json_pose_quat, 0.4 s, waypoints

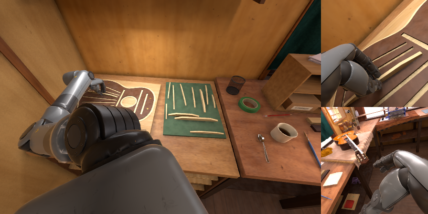R 417 -426 1244, 47 60 -65, 77 -64 -3, 96, tips 17 -13 122, 29 106 123, 6 107 125, -18 107 121. L 42 812 905, 4 6 -100, -68 -73 -7, 2, tips 17 -37 123, 24 -55 125, 6 -55 124, -13 -42 57. Base. Head 62 48. Camera 86 70 1477, 31 59 -75, 89 -46 0
{"right": {"position": [0.417, -0.426, 1.244], "rotation": [0.191, -0.824, -0.379, -0.375], "gripper": 0.096, "thumb": [0.017, -0.013, 0.122], "index": [0.029, 0.106, 0.123], "middle": [0.006, 0.107, 0.125], "ring": [-0.018, 0.107, 0.121]}, "left": {"position": [0.042, 0.812, 0.905], "rotation": [0.034, -0.931, 0.364, -0.006], "gripper": 0.002, "thumb": [0.017, -0.037, 0.123], "index": [0.024, -0.055, 0.125], "middle": [0.006, -0.055, 0.124], "ring": [-0.013, -0.042, 0.057]}, "base": [0.000, 0.000, 0.000], "head": [1.091, 0.843]}

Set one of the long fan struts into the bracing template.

{"right": {"position": [0.416, -0.426, 1.244]}, "left": {"position": [0.044, 0.813, 0.903], "rotation": [0.029, -0.929, 0.368, -0.015], "gripper": 0.000, "thumb": [0.019, -0.050, 0.119], "index": [0.023, -0.047, 0.122], "middle": [0.006, -0.050, 0.122], "ring": [-0.013, -0.041, 0.058]}}
